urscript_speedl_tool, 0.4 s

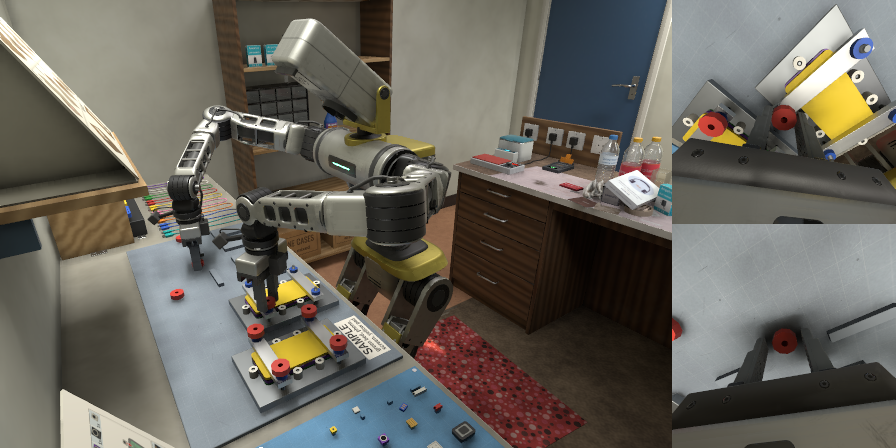R -390 548 990, 0 100 0, -30 0 95, 46. L -157 499 726, -1 100 0, 42 0 91, 30. Base. Camera 1425, -1 42 91, 100 3 0

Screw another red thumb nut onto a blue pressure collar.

speedl(in_tool([0.001, 0.002, 0.003, 0.00, 0.00, 0.00]), a=5) # right
rq_move(200) # right
speedl(in_tool([0.000, 0.000, 0.000, 0.00, 0.00, 0.00]), a=5) # left
rq_move(159) # left
set_base([0.000, 0.000, 0.000])
